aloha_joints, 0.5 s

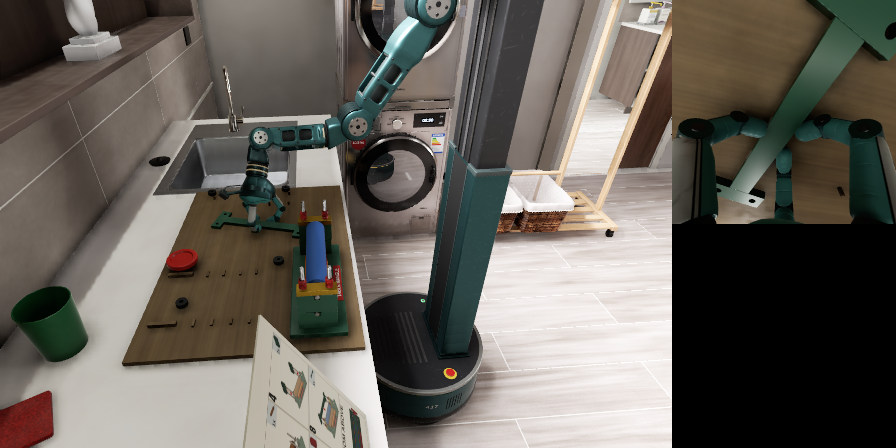R joints -5 27 63 38 -76 108, 548 107 10, 0 0 -100, -30 -95 0, 32, tips 0 -29 136, 19 11 134, -19 11 136. Torso joints 835. Base. Camera 410 1110 672, -6 -83 -56, -100 9 -2
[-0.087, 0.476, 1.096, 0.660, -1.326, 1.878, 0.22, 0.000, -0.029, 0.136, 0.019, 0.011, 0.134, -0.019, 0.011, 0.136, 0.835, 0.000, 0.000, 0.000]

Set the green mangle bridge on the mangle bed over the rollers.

[-0.089, 0.480, 1.087, 0.659, -1.319, 1.876, 0.09, 0.000, -0.012, 0.127, 0.005, 0.002, 0.125, 0.000, 0.000, 0.121, 0.835, 0.000, 0.000, 0.000]
